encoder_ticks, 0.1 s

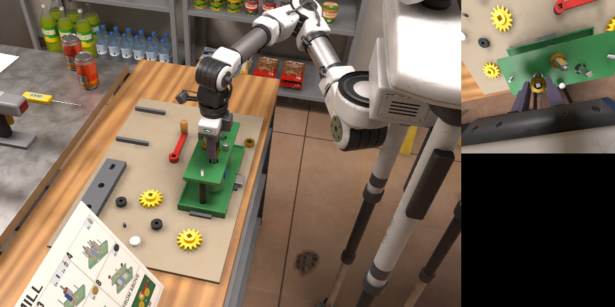R joints 65 105 -79 133 -71 88 69, 576 24 173, 0 0 -100, 0 -100 0, 30. Torso joints 678. Base. Camera 372 836 938, 14 -72 -68, -98 -22 3
2792,3245,1154,3563,1239,3046,2834,30,678,0,0,2048

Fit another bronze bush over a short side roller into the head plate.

2791,3242,1144,3567,1228,3041,2836,0,678,0,0,2048
